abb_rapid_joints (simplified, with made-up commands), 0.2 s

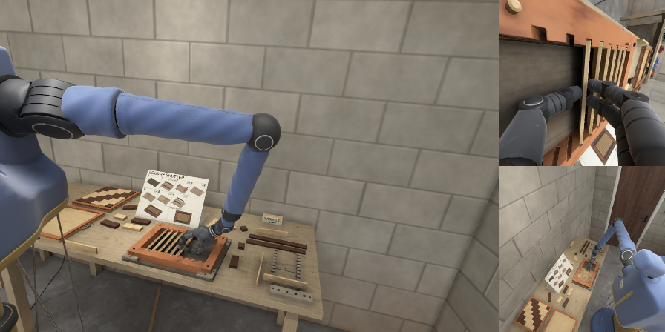R joints 53 93 -117 104 -4 32 30, 359 -549 42, 27 70 -66, 24 62 75, 6, tips 0 -11 176, 15 18 178, -15 18 178. Torso joints 922. Base. Camera -637 -641 790, 94 -18 -29, -16 -98 9
MoveAbsJ [52.7,92.5,-117.1,104.1,-3.7,32.0,30.0], v10, fine, tool0;
g_MoveTo 6.5;
Set_thumb [0.0,-11.3,175.5];
Set_index [15.2,17.6,177.7];
Set_middle [-15.2,17.7,177.6];
Set_torso [922.0];
Set_base [0.0,0.0,0.0];

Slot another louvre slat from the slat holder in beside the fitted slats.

g_MoveTo 11.7;
Set_thumb [0.0,-17.2,175.5];
Set_index [15.2,17.1,177.7];
Set_middle [-15.2,17.2,177.7];
Set_base [0.0,0.1,0.0];
